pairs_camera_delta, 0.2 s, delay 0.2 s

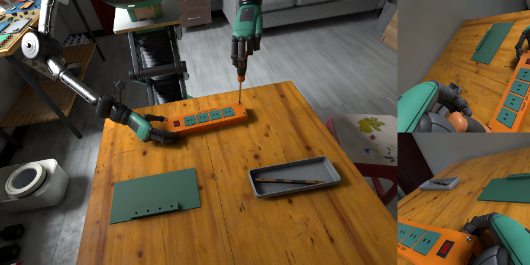R -105 -18 725, 81 4 58, 40 69 -61, 68, tips 15 7 125, 24 91 125, 6 90 125, -10 43 56, -22 42 51. L 125 -216 609, 15 65 75, 31 -75 59, 24, tips 16 -28 124, 23 -65 125, 6 -67 126, -10 -43 56, -21 -38 54. Base. Camera 1237, -10 -64 -77

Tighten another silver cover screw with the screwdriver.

R: position x=+0 y=+0 z=+0 rotation rx=+0.0 ry=-0.1 rz=-0.1 grip=-15 thumb thumb_x=+2 thumb_y=+29 thumb_z=-3 index index_x=-1 index_y=-16 index_z=+0 middle middle_x=+0 middle_y=-15 middle_z=-2 ring ring_x=+0 ring_y=-1 ring_z=+0 little little_x=+0 little_y=+0 little_z=+0 | L: position x=+4 y=+1 z=+2 rotation rx=+3.6 ry=+26.0 rz=+32.6 grip=-15 thumb thumb_x=+1 thumb_y=-27 thumb_z=-9 index index_x=-2 index_y=+12 index_z=-4 middle middle_x=+0 middle_y=+15 middle_z=-6 ring ring_x=+0 ring_y=+0 ring_z=+0 little little_x=+1 little_y=+0 little_z=+0 | base forward=+0 left=+0 turn_left=+0.0
